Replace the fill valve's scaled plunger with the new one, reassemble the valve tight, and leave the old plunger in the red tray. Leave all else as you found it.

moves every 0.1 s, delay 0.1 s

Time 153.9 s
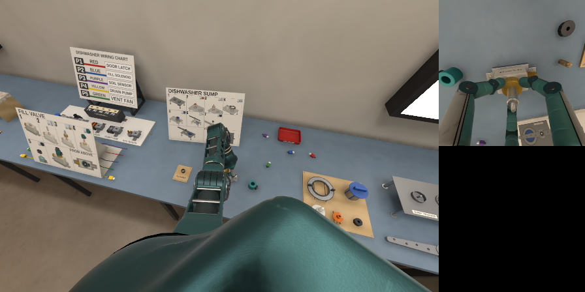C554 R506696354498600503438496579033t500477650i521512652m476514653e493623302 E451554

R501502502501499501500t500493500i504502499m496502499
R500500502501483501500t500491501i507504500m494503500
R500500501501465500500t500493502i508504501m496503501
R499501500500457500500m498501500
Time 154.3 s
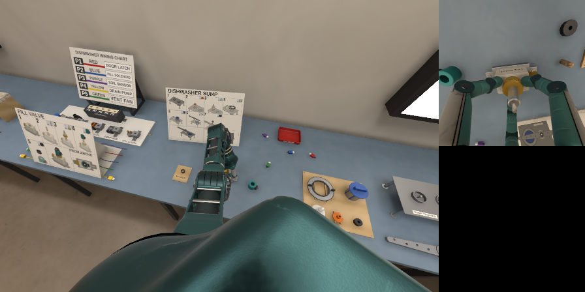C555 R506697354497600503432495573044t500471651i525515651m472516652e493623301 E451554

R499499500500459500500t500498501i502501501
R500493500501474500500
R500486499
R500475500
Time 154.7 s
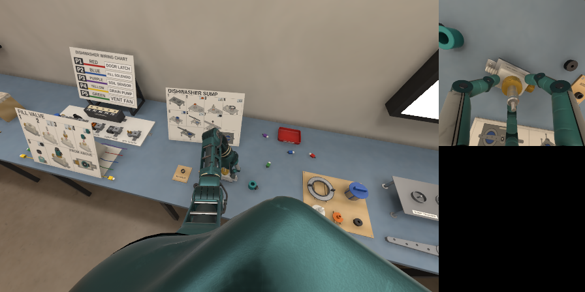C555 R506696354495600501404495527052t500466652i530517652m471517652e491631293 E451554

R500468500
R501470499499499500500
R504476498499497500500
R514486495500494499500
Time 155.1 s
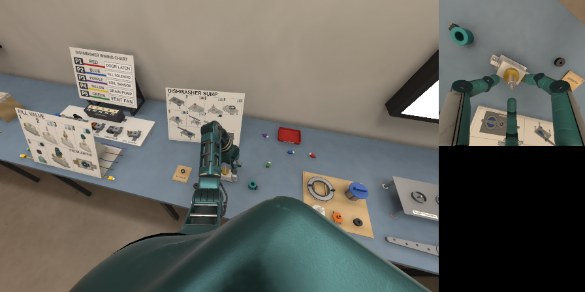C555 R506684354495600501403495526052t500466652i530517652m471517652e491631292 E451554

R525497490500490499500
R535505485500486499500
R541509483500483499500
R542515483500482498500
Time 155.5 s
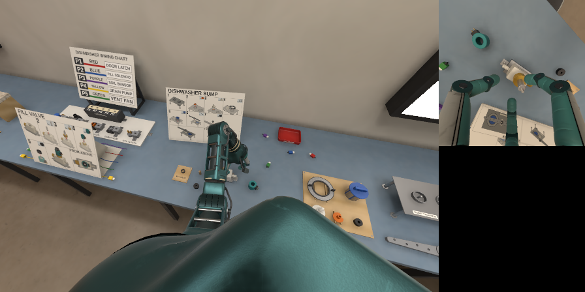C555 R517681350496600500401496511052t500466652i530517652m471517652e495635287 E451554

R539519484500482498500
R534523486500482498500
R528525489501482498500
R520525492501484499500
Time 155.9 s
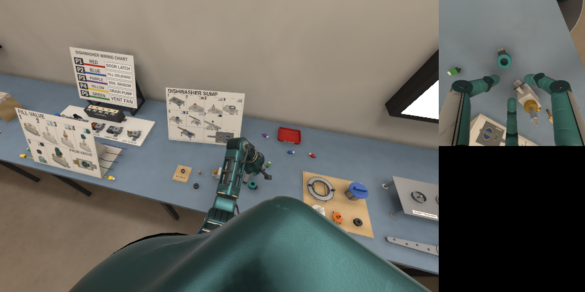C555 R534689343498600499401498484052t500466652i530517652m471517652e500639278 E451554

R512524494501487499500
R505519497501492499500
R501513498
R500506500
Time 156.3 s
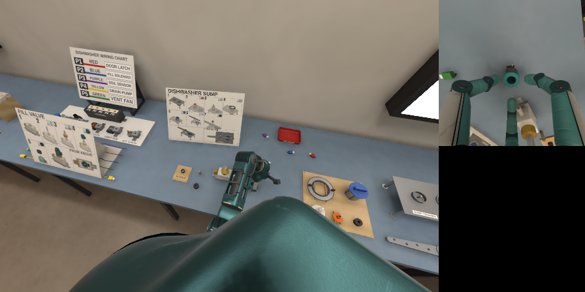C555 R540699340500600500406499465052t500466652i530517652m471517652e501642272 E451554

R500502500500500500500
hold
hold
hold
hold
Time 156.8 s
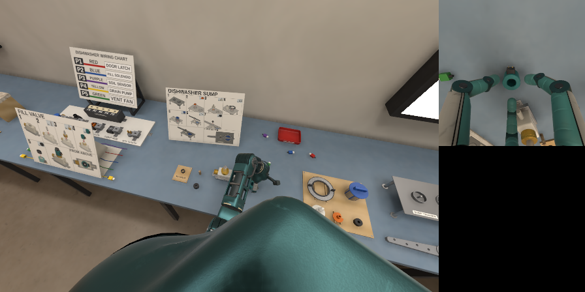C555 R540701340500600500406500465052t500466652i530517652m471517652e501642272 E451554

R500499501
hold
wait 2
R500505500
R500510500
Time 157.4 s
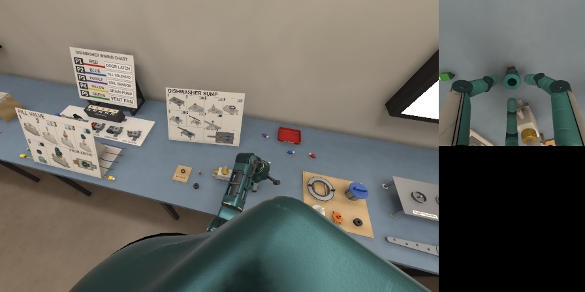C555 R540700341500600500406500465052t500466652i530517652m471517652e501642272 E451554

R500514500
R500516500
R500514500
R499509500
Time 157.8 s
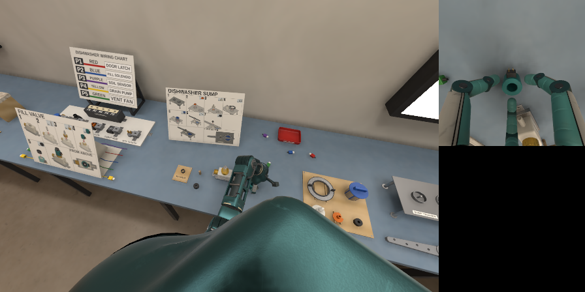C555 R540706341500600500406499465052t500466652i530517652m471517652e501641273 E451554

R499504500
hold
R500500500
hold
Rt500503500i498499500m502499500
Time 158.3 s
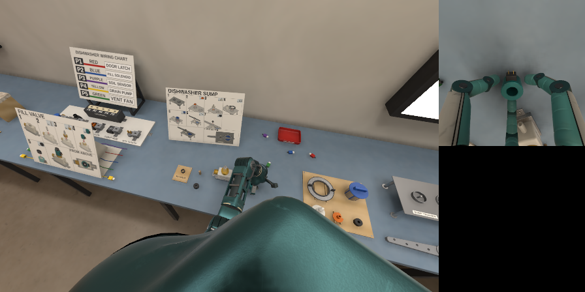C555 R540708341500600500406500465052t500466652i530517652m471517652e501641273 E451554

Rt500505500i496498500m504498500
R500500500500501500500t500505500i496498500
Rt500505500i496498500m504498500
R500500500500501500500t500505500i496498500m504498500
R500500500500502500500t500505500i496498500
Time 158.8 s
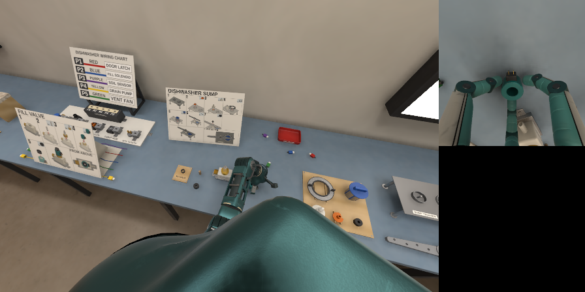C555 R540708341500600500406500466042t500472652i526515652m474515652e501641273 E451554

Rt500505500i496498500m504498500
Rt500505500i496498500m504498500
Rt500499500i500500499
R500500499t500502499i498499499m501500500
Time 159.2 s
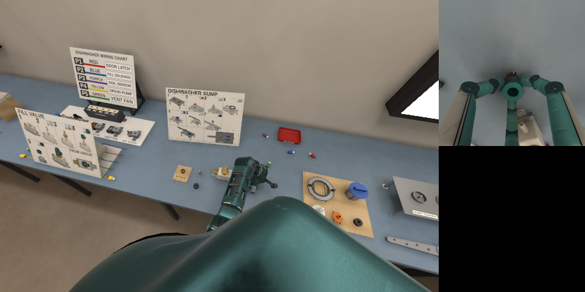C555 R540708341500600500406500467033t500477653i523513653m478513652e501641274 E451554

Rt500508497i490494496m508495497
Rt500514494i484491493m514492493
R500495500t500513495e500495500
R500486500i485491493e500487500
R500479500t500512495i484491493e500481500
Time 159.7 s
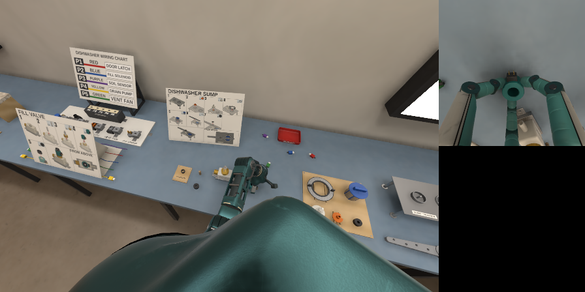C555 R540708340500600500406500467030t500478652i522513652m480512652e501642273 E451555

R500479500m513492494e500479500
R500483500t500514494i482490491m515491492e500482500
R500491500t500516492i480488489m518490490e500490500
hold
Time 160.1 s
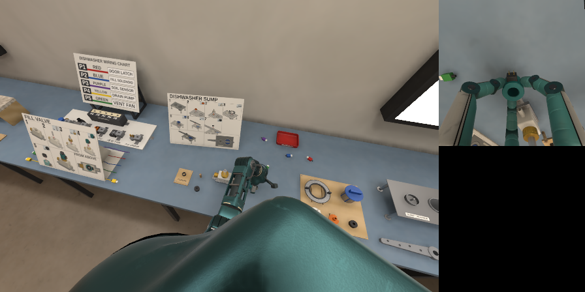C555 R540708341500600500406500467030t500478652i522513652m480512652e501642273 E451554

Rt500516493i479488490
hold
hold
R497496501500499500500
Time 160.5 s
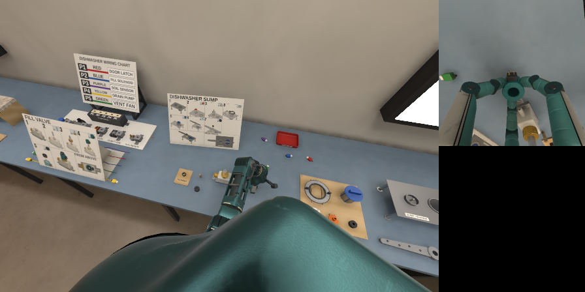C555 R540708341500600500406500467030t500479652i522513652m480511651e501641273 E451554

R492492503500497500500
R485487506500494500500
R479482508500492500500
R473476511500489500500
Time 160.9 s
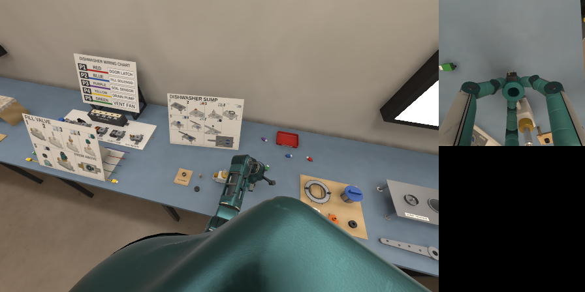C555 R535704342500600500408500461030t500479652i522513652m480511651e500641273 E451554

R468473514500487500500
R465472515500486500500
R464473515500486500500
R465476515500486500500
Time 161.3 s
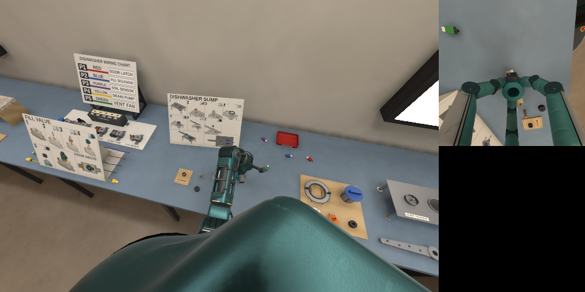C555 R521693348500600500417500444030t500479652i522513652m480511651e496642273 E451554

R468480514500487501500
R474488511500490501500
R480497508500493500500
R488507505500495500500
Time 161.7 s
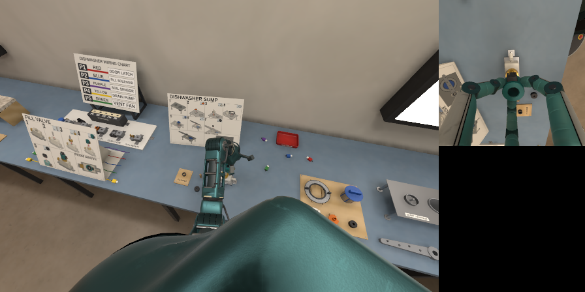C555 R509686354500600500428500431030t500479652i522513652m480511651e492641276 E451554

R495513502
R499513500
R500509500
hold
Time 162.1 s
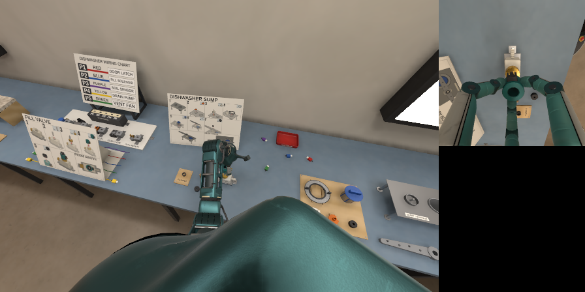C555 R506691355500600500430500428030t500479652i522513652m480511651e491641276 E451554

Ri479487489m518491491
hold
R500500499
hold
R501503500
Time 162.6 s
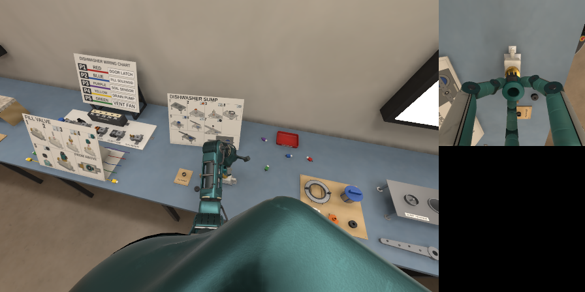C555 R506692355500600500430500428030t500479652i522513652m480511651e491641276 E451554

R501506500
R500511500
R500514500
R500515499i480487489m518491491
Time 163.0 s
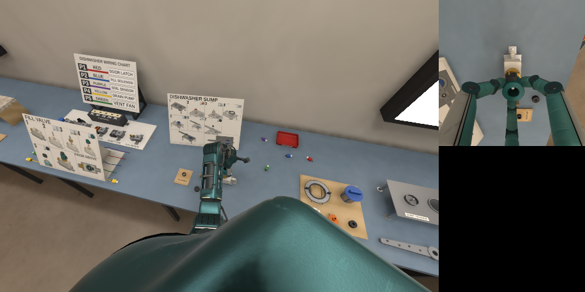C555 R506695355500600500430500428030t500479652i522513652m480511651e491641276 E451554

R500513499i480487489m518491491
R501510499i480487489m518491491
R501506499i480487489m518491491
R501503499i480487489m519491491
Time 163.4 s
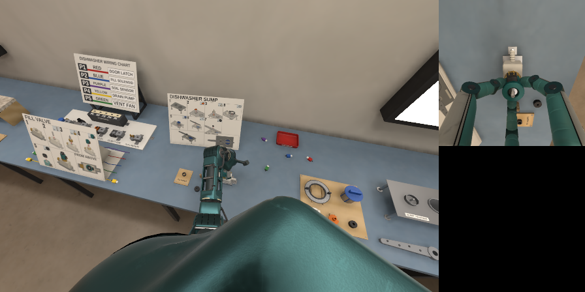C555 R506701355500600500430500428030t500479652i522513652m480511651e491641276 E451554

Ri480487489m519491491
Ri480487489m519491491
Ri480487489m519491490
Rt500512495i485490492m514493493
Rt500504498i495496498m505498498
R501501499500501500500t500499500i501500500m499500500
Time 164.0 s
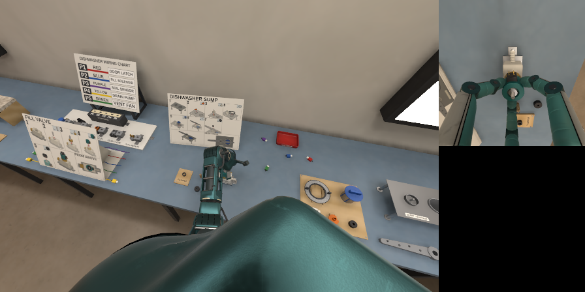C555 R506701355500600500430500428030t500478652i522513652m480512652e491641276 E451554

Rt500499500
R500500500499501500500t500498500i501501500m499501500
R500500500499502500500t500498500i502501500m499501500
R500499500t500494500i504502500m497502500
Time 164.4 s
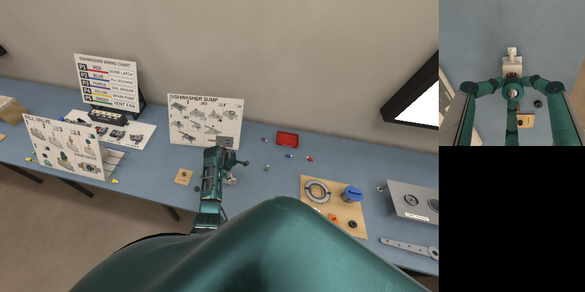C555 R507701355500600499429500430035t500476652i523513652m477513652e491641276 E451554

R500494500m496502500
R499487500i501501500
R499480500m499501500
R499476500
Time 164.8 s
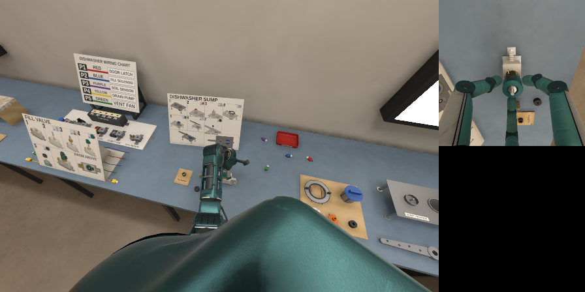C555 R506697354500600500428500430044t500470652i526515652m474515652e491641276 E451554

R495481499
R488491496500499500500
R478502491500498500500
R470510488500497501500
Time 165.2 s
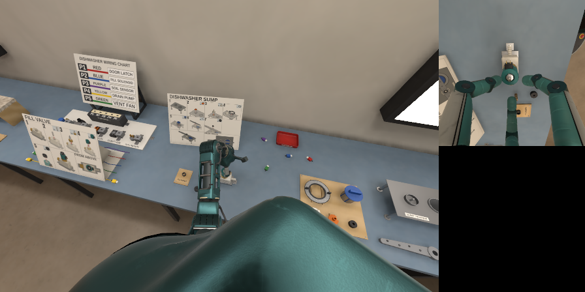C555 R503691353500600500429500430043t500470652i526515652m474515652e490641276 E451554

R463516486500495501500
R460520484500495500500
R460523484499495500500
R462524485499495501500
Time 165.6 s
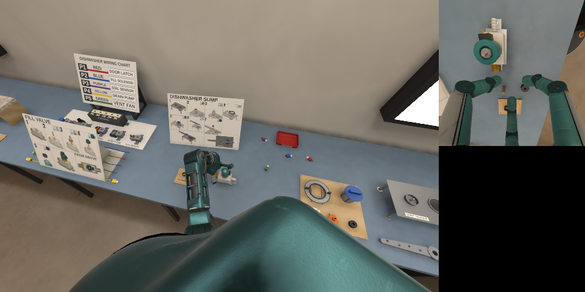C555 R487698347500600500434500425043t500470652i526515652m474515652e486643269 E451554

R467523488500495501500
R473523489500496501500
R480521492
R486518494500499500500
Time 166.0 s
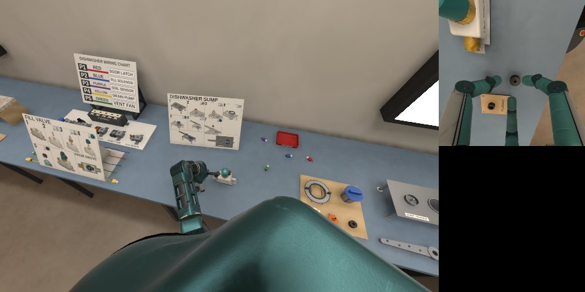C555 R473709342499600499439499421043t500470652i526515652m474515652e482644265 E451554

R491514497500499500500
R496510499
R499505500
hold
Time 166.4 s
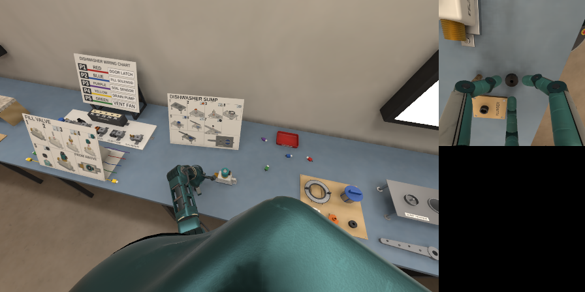C555 R470714340500600499439499420043t500470652i526515652m474515652e481644266 E451554

hold
R500503500
R500507500500499500500
R500510500
R500512500
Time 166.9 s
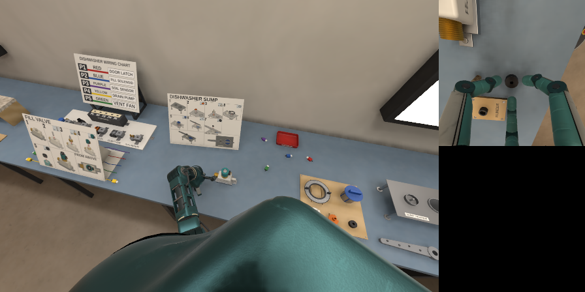C555 R470716340499600499440499420043t500470652i526515652m474515652e481644266 E451554

R500510500
R500507500
hold
hold
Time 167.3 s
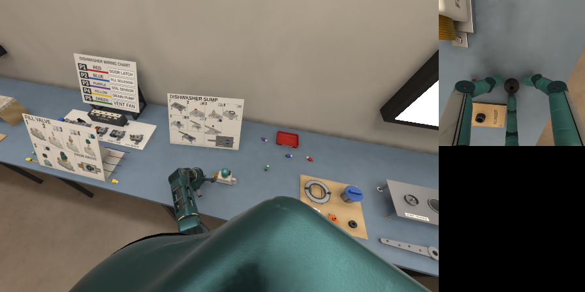C555 R470720340500600499440499420043t500470652i526515652m474515652e480644267 E451554

hold
R500500500500501500500t500505500i496498500m504498500
R500500500500502500500
Rt500505500i496498500
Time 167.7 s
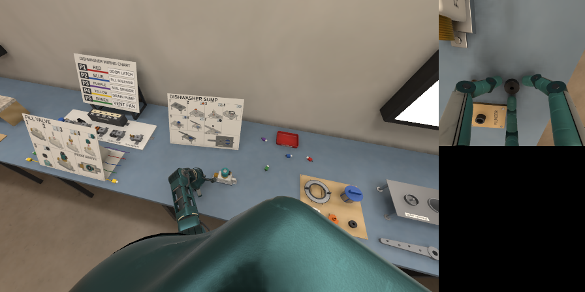C555 R470720341499600499439499421039t500473652i524514652m475514652e480644267 E451554

R500500500500501500500t500505500i496498500m504498500
R500500500500502500500t500505500i496498500m504498500
Rt500505500i496498500m504498500
Rt500505500i496498500m504498500
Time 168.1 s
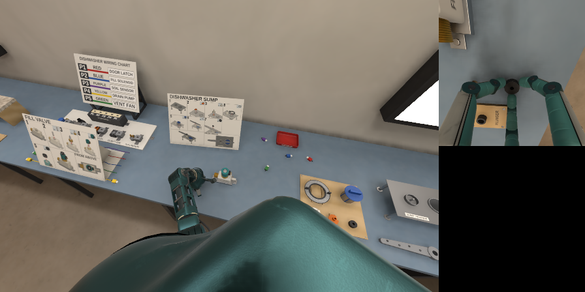C555 R470720340499600499437499422028t500479652i520511652m480512652e480644267 E451554

Rt500505500i496498500m504498500
Rt500501500i499500500m501500500
Rt500511494i485491492m515492492
Rt500523486i471484480m528484480
Rt500530479i463479469m537479469
